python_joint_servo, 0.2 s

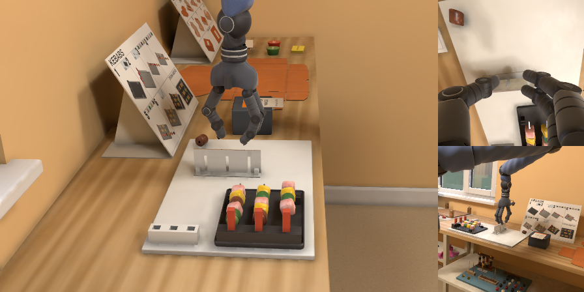R joints 109 21 -114 110 -67 9 -9, 700 -15 106, 3 1 -100, -99 -11 -3, 39, tips 0 -32 177, 15 30 178, -15 30 178. Torso joints 712. Base. Camera 147 1182 651, 41 -82 -40, -90 -43 -4
arm.servo_j([1.899, 0.372, -1.994, 1.919, -1.173, 0.153, -0.157])
arm.gripper.move(0.039)
arm.move_thumb(0.000, -0.032, 0.177)
arm.move_index(0.015, 0.030, 0.178)
arm.move_middle(-0.015, 0.030, 0.178)
torso.move(0.712)
base.move(0.000, 0.000, 0.000)

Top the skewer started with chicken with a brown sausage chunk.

arm.servo_j([1.906, 0.389, -2.026, 1.836, -1.175, 0.187, -0.210])
arm.move_thumb(0.000, -0.031, 0.176)
